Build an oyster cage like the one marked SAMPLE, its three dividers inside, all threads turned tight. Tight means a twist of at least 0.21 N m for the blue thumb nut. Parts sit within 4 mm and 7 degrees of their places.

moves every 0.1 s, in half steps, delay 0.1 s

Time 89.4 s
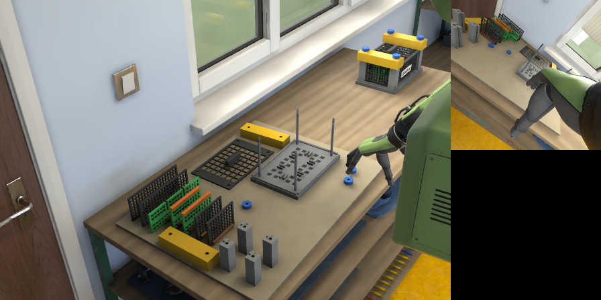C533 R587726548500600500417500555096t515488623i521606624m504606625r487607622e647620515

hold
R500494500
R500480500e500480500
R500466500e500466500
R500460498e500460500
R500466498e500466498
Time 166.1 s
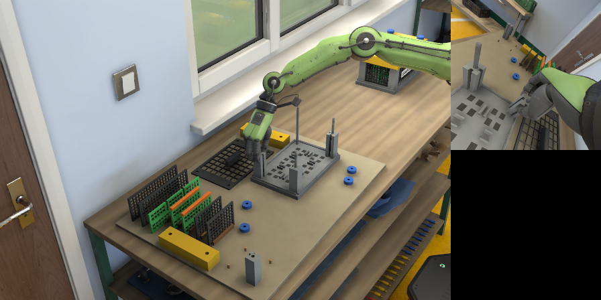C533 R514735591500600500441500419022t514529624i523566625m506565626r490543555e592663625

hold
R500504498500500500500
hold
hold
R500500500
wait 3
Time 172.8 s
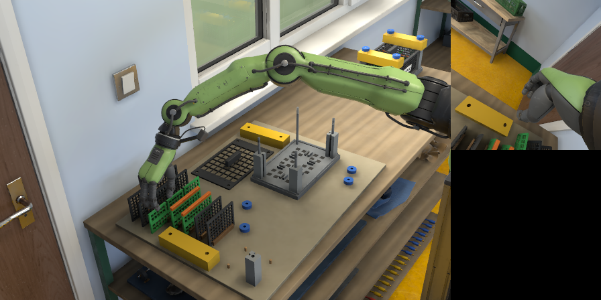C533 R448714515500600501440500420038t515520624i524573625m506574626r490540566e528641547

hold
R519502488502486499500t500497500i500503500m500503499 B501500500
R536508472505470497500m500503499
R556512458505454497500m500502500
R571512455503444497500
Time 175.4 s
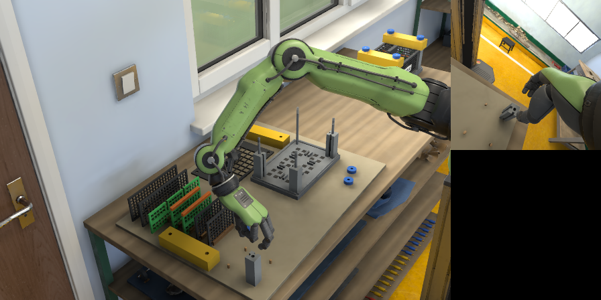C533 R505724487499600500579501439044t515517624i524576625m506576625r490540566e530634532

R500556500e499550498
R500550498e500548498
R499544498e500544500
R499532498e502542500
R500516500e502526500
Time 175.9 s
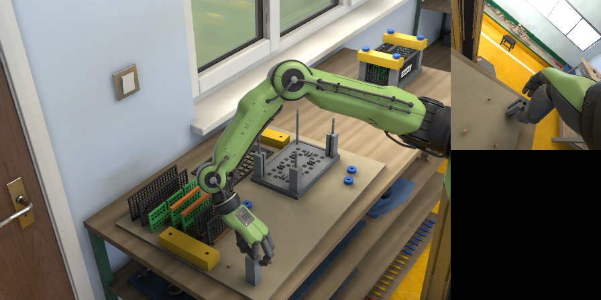C533 R505738487499600500579501439044t515517624i524576625m506576625r490540566e530646532

R500504500e500508500
hold
hold
hold
Rt500507500i500494500m500493500
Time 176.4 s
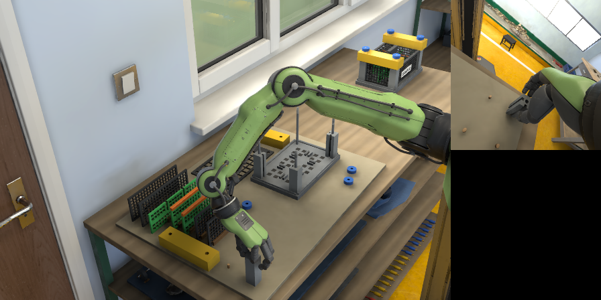C533 R505739487499600500579501439044t515517624i524576625m506576625r490540566e530647532

Rt500512500i500488500m500488500
Rt500512500i500488500m500488500
Rt500509500i500495500m500495500
Rt500500499
Rt501508498i499496499m500496498r500500498
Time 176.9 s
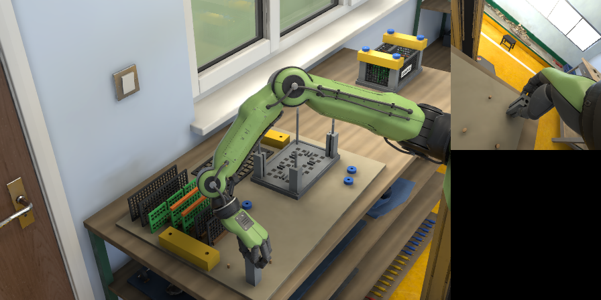C533 R505739487499600500579501439025t515526625i524566626m506566626r490540566e530647532

Rt502516495i498491497m500492496r500500497
Rt502520494i498490497m500490496r500500497
Rt502521494i499489497m499490496r500500497
Rt502520494r500500497
Rr500500497
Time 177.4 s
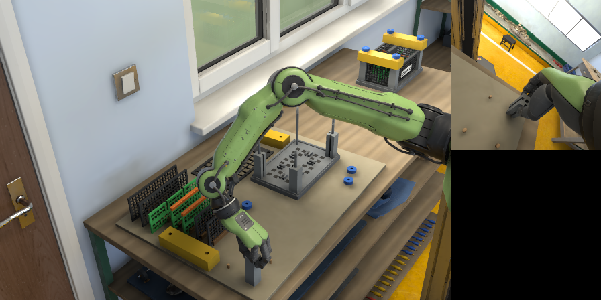C533 R505739487499600500579501439022t515528624i524565625m506565625r490540561e530647532

Rr500500497
hold
R502498500r500501497
R502486500e500488500
R500468500e500470500
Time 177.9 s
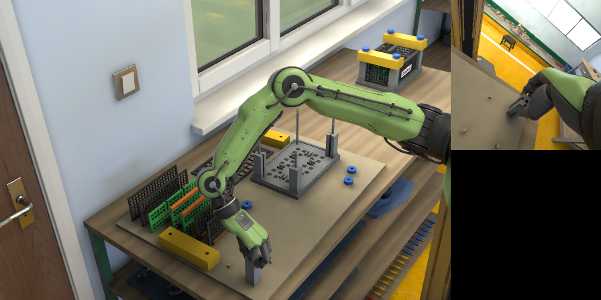C533 R505738487500600500579500439022t515528624i524565625m506565625r490541557e530646532

R500452500r500501499e500456500
R502446500e500452500
R502444500e502450500
R502448500e500452500
R502458500e500456498
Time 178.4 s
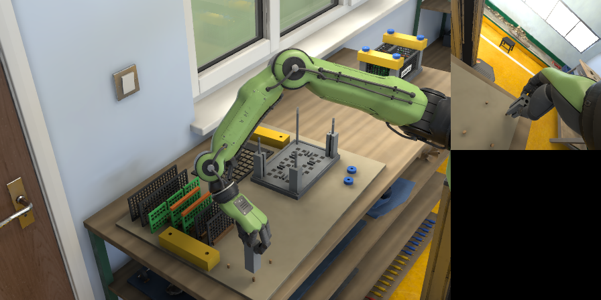C533 R505724487500600500579500439022t515528624i524565625m506565625r490542556e530634532

R502474500e499468498
hold
hold
hold
hold
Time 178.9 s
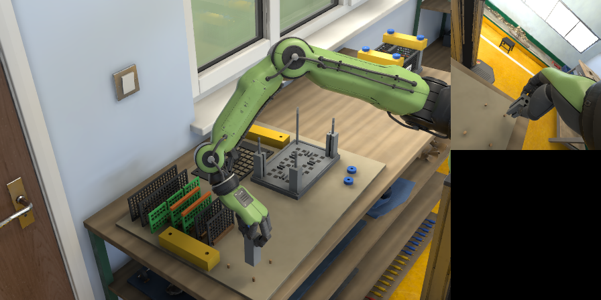C533 R505721487499600500579500439022t515528624i524565625m506565625r490542556e530630532

hold
B498500500
B494500500
B487500500
R501498502500500500500 B479500501
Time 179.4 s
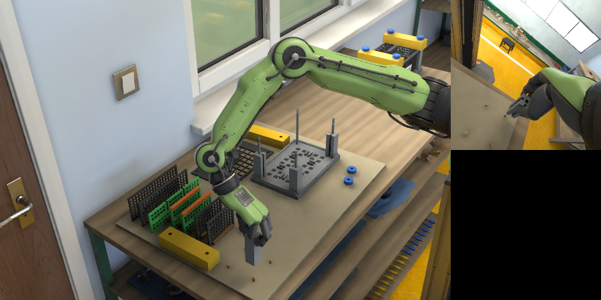C533 R506721489500600500579500439022t515528624i524565625m506565625r490542556e531630534

Rt501520494m500491497r500501500 B472500501
B465500501
B458500501
B452500501
B447500502
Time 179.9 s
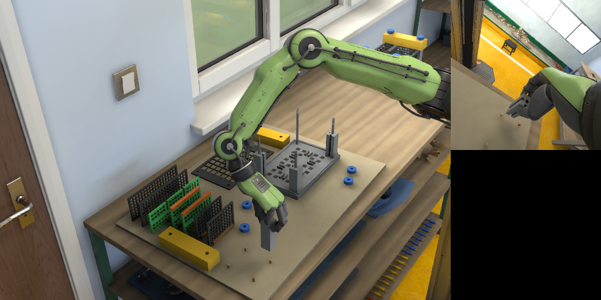C533 R519721503500600500580501440022t515528624i524565625m506565625r490543556e543630548

B442500502
B437500502
B433500502
B430500502
B428500502
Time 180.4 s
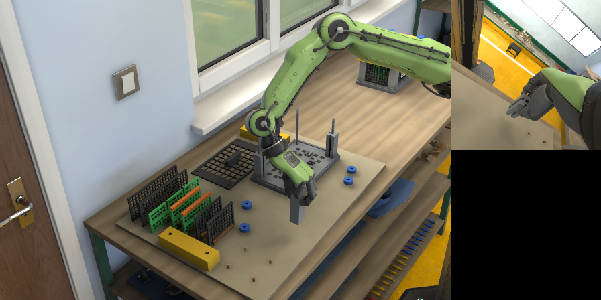C533 R540721528500600500580501440022t515528624i524565625m506565625r490543556e565630573

B426500502
B425500502
B425500502
B426500502
B428500502
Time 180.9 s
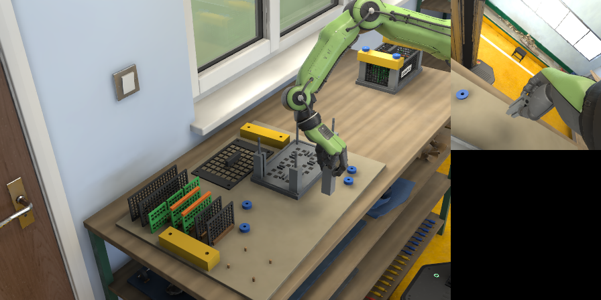C533 R565721558499600500580501441022t515528624i524565625m506565625r490543556e589630603

B430500502
B432500502
B435500502
B440500501
B445500501
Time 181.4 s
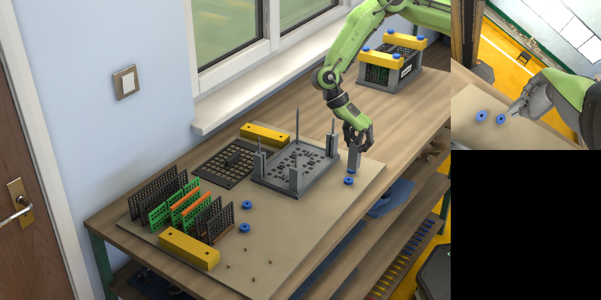C533 R587721584499600500581501441022t515528624i524565625m506565625r490543556e611630629

B451500501
B457500501
B463500501
B469500501
B477500501
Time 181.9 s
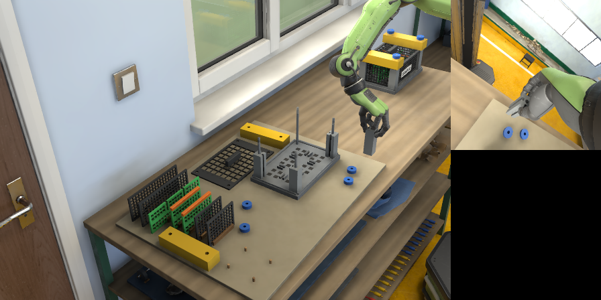C533 R601721601499600500581501441022t515528624i524565625m506565625r490543556e624630646

B485500500
B492500500
hold
hold
hold
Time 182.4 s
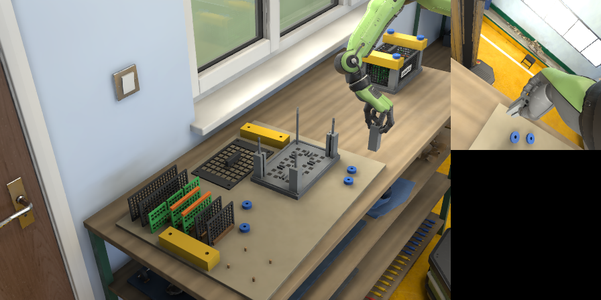C533 R603721603499600500581501441022t515528624i524565625m506565625r490543556e627630649

hold
hold
R500494500
R500482500e500482500
R500472500e500470500
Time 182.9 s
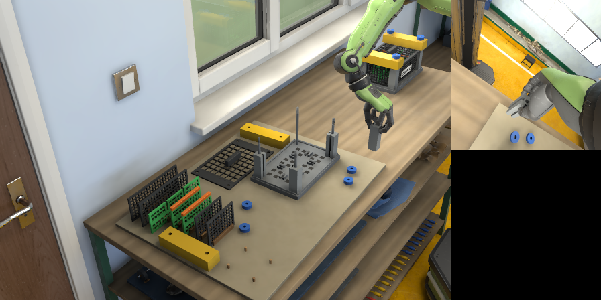C533 R603720604500600500581500441022t515528624i524565625m506565625r490543556e627628649

R502472500e500470500
R502486500
hold
hold
hold
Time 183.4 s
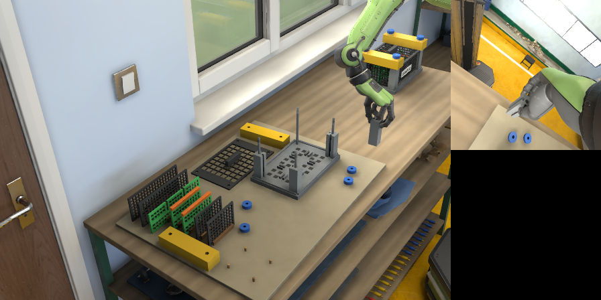C533 R603716604500600500581500441022t515528624i524565625m506565625r490543556e627625649

hold
R483486494494506507500t503520494i498489497m500491497
R459476490486514515500
R434462490480520522500
R420454491475526527500
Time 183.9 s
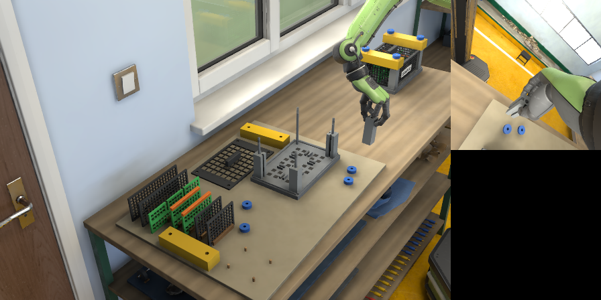C533 R595712602490599492576503435022t515528624i523565625m506565625r490543556e627624654

R414446489472530530500
R413444493472532530500
R413446502473534528500
R414452508473536526500
R415468520472542524500
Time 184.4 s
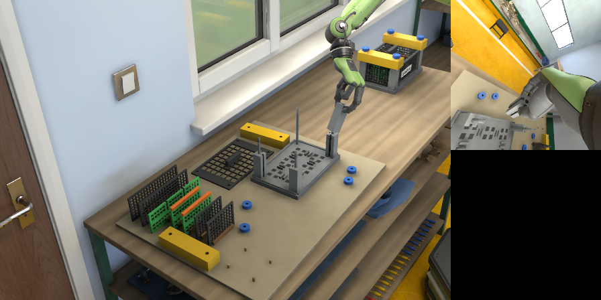C533 R571698601461589477552501415022t515528624i523565625m506565625r490543556e630624668

R416484531469548519500
R422498543468552515500
R426504550468554513500
R431506555468554513500
R437506557469554511500
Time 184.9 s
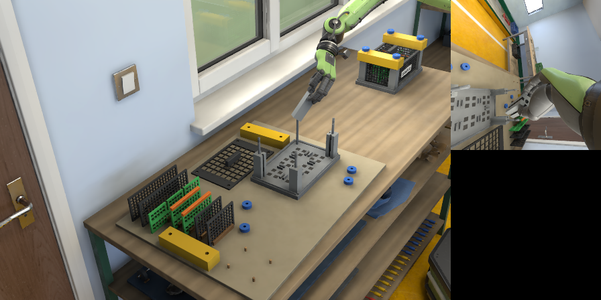C533 R550696613438575477510479403022t516528624i523565625m506565625r490543556e632638685

R438506559469554509500
R440504562469554509500
R444504561469554507500
R450502560470556505500
R455502559468556505500t501520494
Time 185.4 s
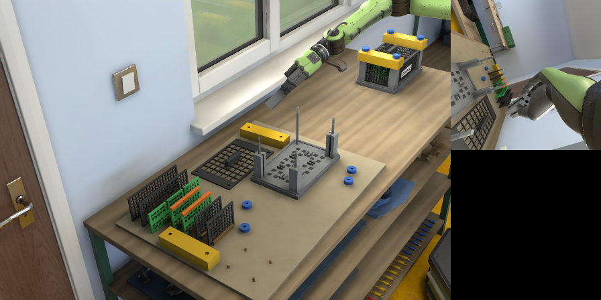C533 R534697629426567492466452419022t516528624i523565625m506565625r490543556e635657694

R459504558468556503500
R464506553469554501500
R468504548469554499500
R474504539470556495500
R477504534471556491500
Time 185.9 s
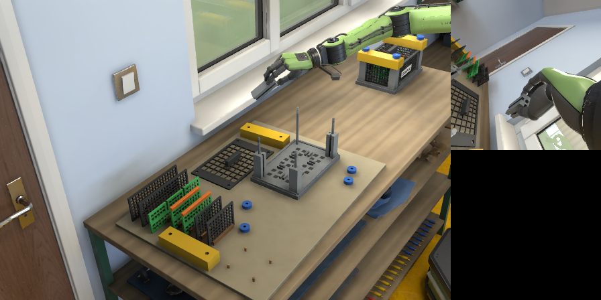C533 R526698644427568510434436461022t515528624i523565625m506565625r490543556e637677692

R485502527470554487500
R491498520469552482500
R503494515470552478500
R515494508471548474500
R526492502472546471500
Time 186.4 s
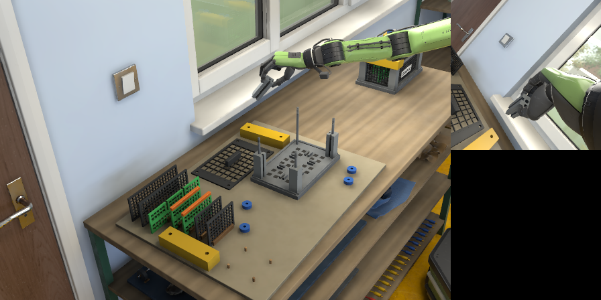C533 R525700648448583519417446513022t515528624i523565625m506565625r490543556e633689675

R534490494471544466500
R545486482472540462500
R556484472473536460500
R561486468476530461500
R560490465480524464500
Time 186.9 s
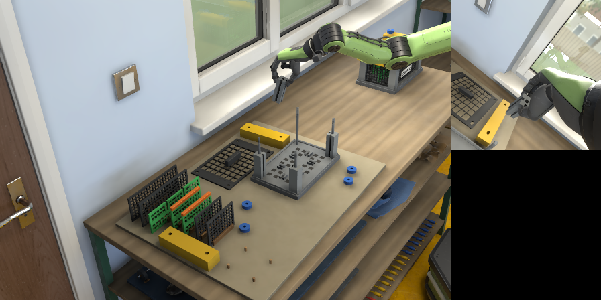C533 R538698642484598508417482552022t515528624i523565625m506565625r490543556e627685657

R549496467484518471500
R534502471489512479500
R518504484495506488500
hold
R502500500500500498500
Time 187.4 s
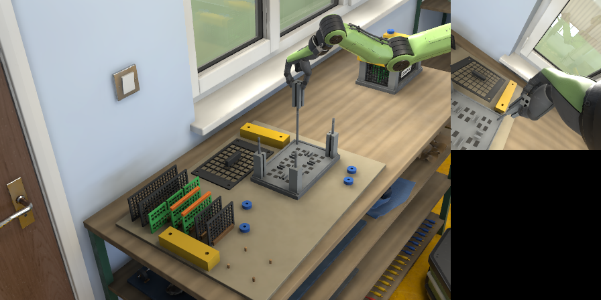C533 R546698636500600500421500561022t515528624i523565625m506565625r490543556e626683650

hold
R500498500
hold
R500496500
R500494500
hold
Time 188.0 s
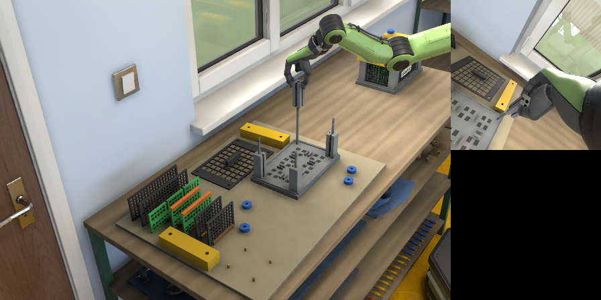C533 R546697636501600500420501560022t515528624i523565625m506565625r490543556e626683650

R500498500
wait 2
R500502498502498500500
R499504496502496500500
R499502494502496500500
R499500496501498502500
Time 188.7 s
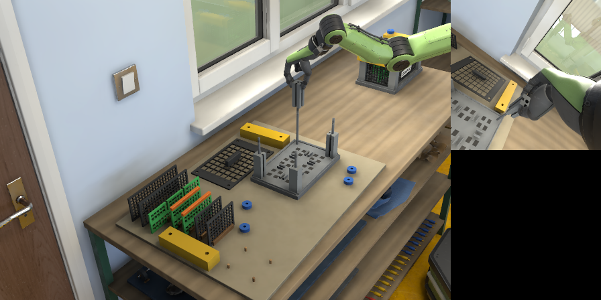C533 R546698635500600500419500559022t515528624i523565625m506565625r490543556e626683650

hold
hold
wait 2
R500502500
R500504500
R500506498
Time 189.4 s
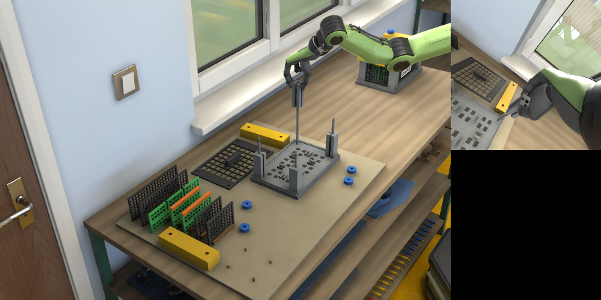C533 R546698635499600501419499558022t515528624i523565625m506565625r490543556e626684650

R500506498e500506500
R502508500e500508500
R502508500e500510500
R500506500e500508500
Re500504500
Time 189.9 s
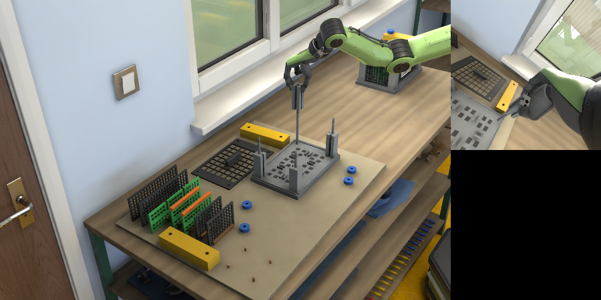C533 R546700635499600501419499559022t515528624i523565625m506565625r490543556e626686650

hold
hold
R502502500
R502510500e500510500
R500522500e500524500
R500536500e500536500
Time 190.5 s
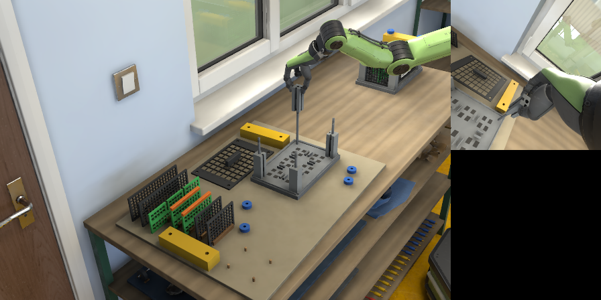C533 R546703635499600501419499559022t515528624i523565625m506565625r490543556e626688650

R500546500e500544500
R502558500e502550500
R500564498e502552499
R497566497e502552499
R499548498500498500500t500513496i500493498m499494498e500546500
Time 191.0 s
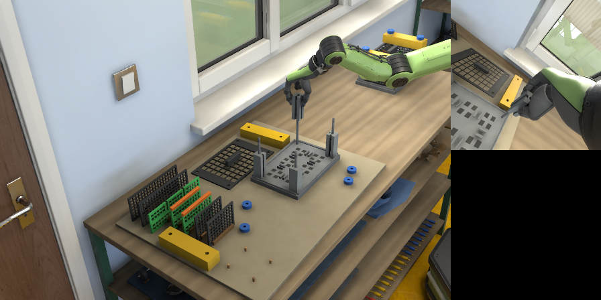C533 R546717635500600501419499559022t514528624i523565625m507565625r490543556e626701650

R502540499e500544500
R502542499t502515496e500544500
R500548500t502514496e500544500
R500548500e500546500
R500544500e500544500
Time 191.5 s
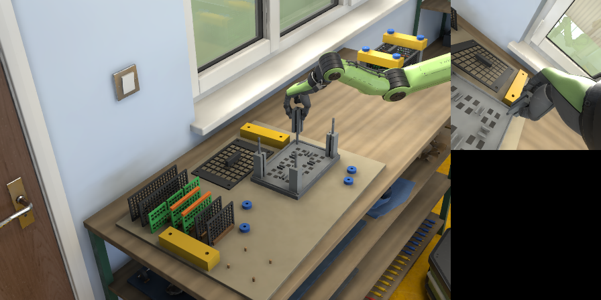C533 R546729635500600501419499558022t513527624i524564625m506565625r490543556e626713650

R500536500e498540500
R500522500e498530500
hold
hold
R500500498t503514497
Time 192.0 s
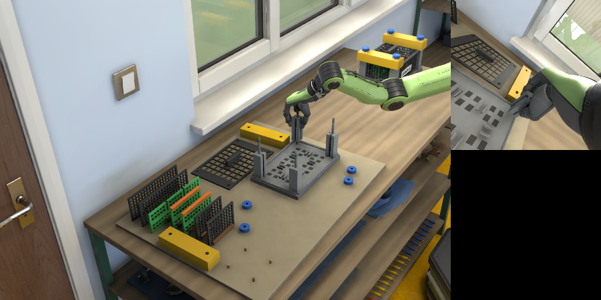C533 R546734635499600501418499558022t514527624i524565625m506565625r490543556e626719650

R500502500
R500502500
R500500500
R500494498
R500488500e500488500
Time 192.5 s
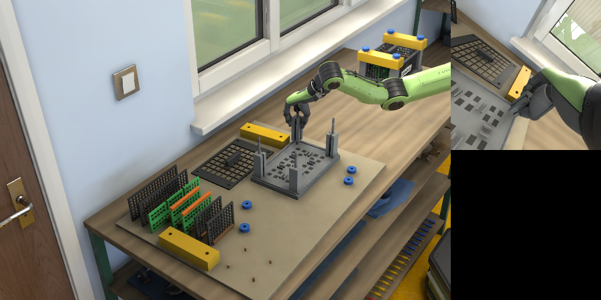C533 R546734635500600501418499558022t514527624i524565625m506565625r490543556e626719650

R500488500
Rt503514496
hold
hold
hold
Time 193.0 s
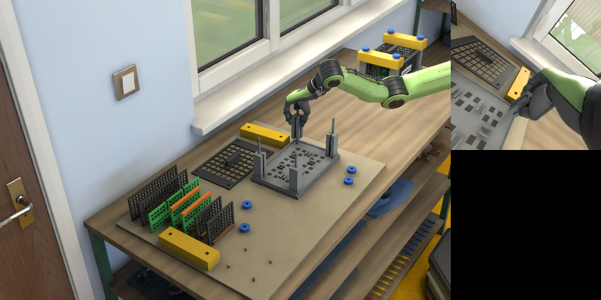C533 R546732635500600501419499558022t515527624i524565625m506565625r490543556e626718650

R500498498
R500488498e500488500
R500474498e500472500
R500462498t503516495i499492497e500462498
R500464498t503519494i499491497m500492497e500464498
R500474498t503516496i499492498m500493498e500474498
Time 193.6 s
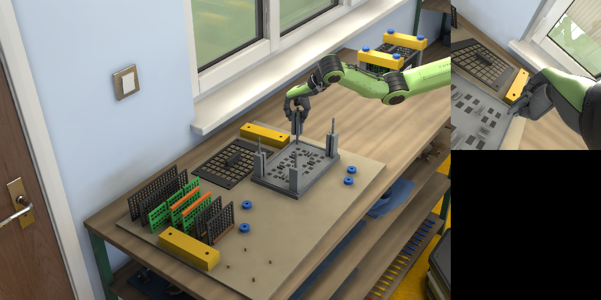C533 R546726635499600501419499558022t515528624i524565625m506565625r490543556e626711650

R500490498t503519494i499490497m500491497
Rt503520494
Ri498489497
hold
hold
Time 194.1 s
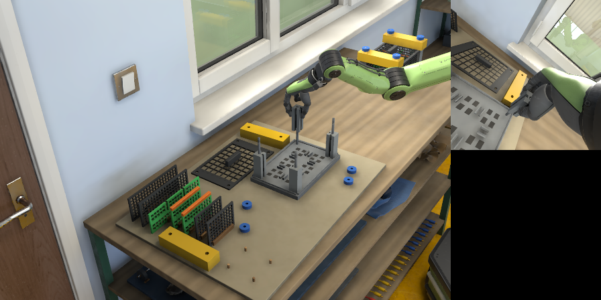C533 R546724635500600501419499558022t515528624i524565625m507565626r490543556e626710650

R500516500500502500500
R500532502500506500500
R500540502500506498500t503516495i499491497m499492497
R500532502500504500500t503513497i499493498m499494498
R501518502
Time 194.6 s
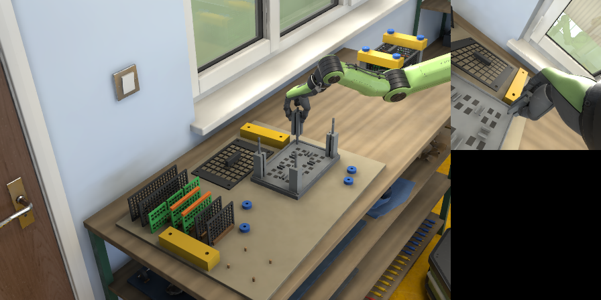C533 R546730636500600501420499561022t515528624i524565625m506565626r490543556e627712651

R501506502500502500500t502514496
R500500500500500500500
hold
R500498500
R500496500500498498500
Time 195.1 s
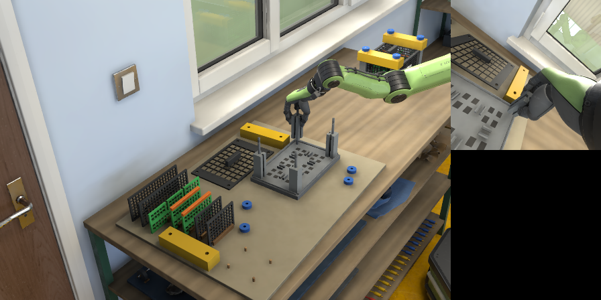C533 R546732636500600502421499561022t516527624i524565625m506564626r490543556e627713651

R500494500502496499500
R500494500502494499500
R500496500502494499500t500514496
R500496500
hold
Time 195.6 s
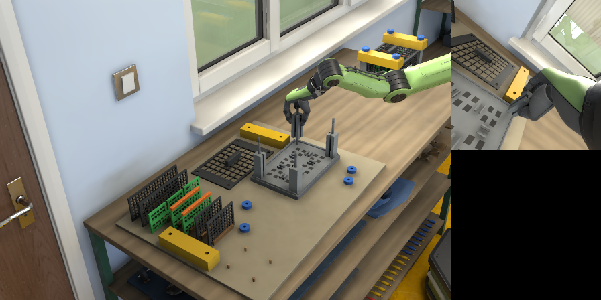C533 R546731636501600503418499558022t516527624i524565625m506564626r490543556e627712651

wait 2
R500500500
R500502500
R500504500e500506500
R500506500e500508500
R500508500e500508500
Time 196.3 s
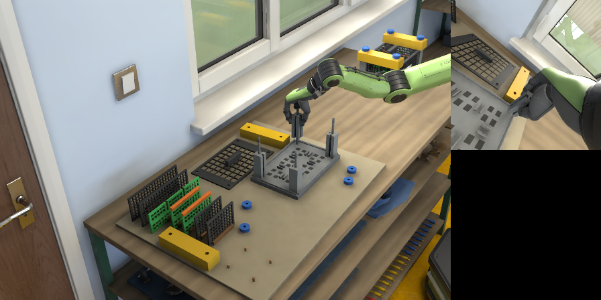C533 R546732636501600503418499558022t515527624i524565625m506564626r490543556e627713651

R500508500e500508500
R500508500e500510500
R500510500e500510500
R500510500e500510500
R500510500e500510500
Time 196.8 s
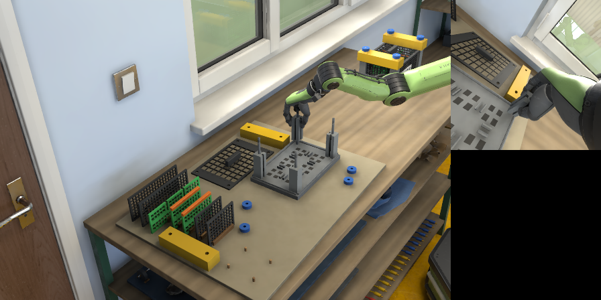C533 R546734636501600503418499558022t515527624i524565625m506564626r490543556e627715651

R500508500e500510500
R500508500e500508500
R500508500e500508500
R500506500e500508500
R500506500
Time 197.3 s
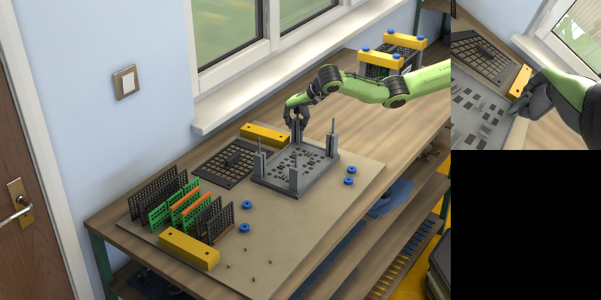C533 R546737636501600503418499558022t515527624i524565625m506565626r490543556e627718651

R500504500
hold
hold
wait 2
R500502500e500504500
R500504502e500508500
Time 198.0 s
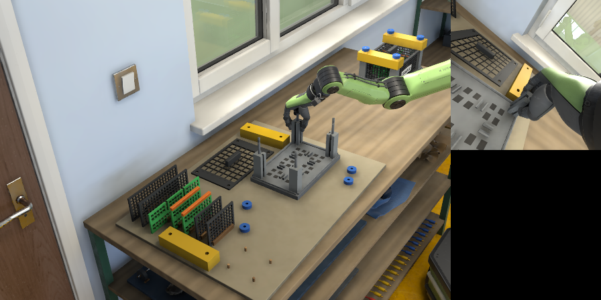C533 R546737636501600503418499558022t515527624i524565625m506565626r490543556e627718651

R500506502
R500506500
R500508500t500514496i500493498e500508500
R500508500
R500504500
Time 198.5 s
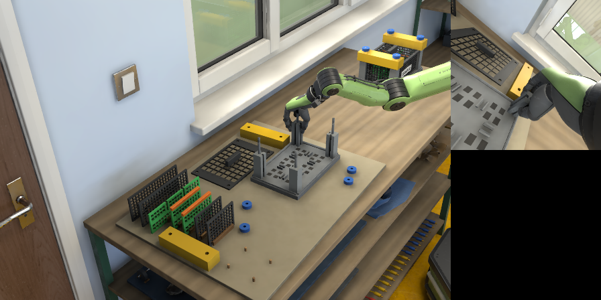C533 R546739636501600503418499558022t515527624i524564625m506564626r490543556e627720651

R498500500i499494498
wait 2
R500500500
hold
Rt501508498i500496499m500497499
Rt500501500i500499500m500499500
Rt500499500i500501500m500501500
Rt500498500i500503500m500503500
Rt500497500i500504500m500504500
Rt500495500i500506500m500508500r500499502
